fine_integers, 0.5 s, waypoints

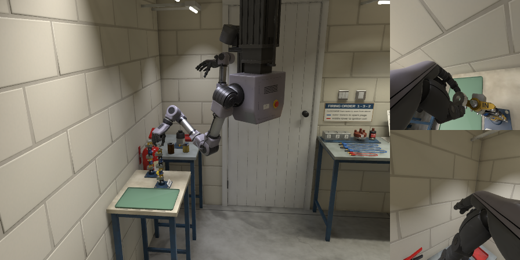R 579 -122 691, 45 50 -74, 89 -24 38, 96, tips 15 -12 123, 26 105 124, 5 106 125, -16 106 122, -40 102 103. L 475 349 292, -1 0 -100, -23 -97 0, 14, tips 15 -25 125, 22 -65 126, 5 -43 68, -12 -41 60, -27 -38 55. Base. Camera -1016 1383 912, 71 -64 -28, -67 -74 -2
57874,-12165,69068,-21505,-18774,-10978,9600,1501,-1204,12307,2592,10542,12444,500,10633,12533,-1610,10617,12174,-3972,10201,10319,47465,34921,29214,-31193,3713,136,1395,1474,-2530,12467,2206,-6507,12590,500,-4343,6823,-1152,-4112,6042,-2726,-3821,5468,0,0,0

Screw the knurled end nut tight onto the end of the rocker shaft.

57877,-12164,69067,-21505,-18773,-10978,9600,1499,-1201,12307,2592,10539,12445,500,10631,12533,-1610,10615,12175,-3972,10200,10320,48699,33807,27589,-31193,3714,135,0,1691,-3856,12149,2108,-5341,12205,500,-4367,6690,-1148,-4101,5862,-2723,-3814,5449,-6,0,1
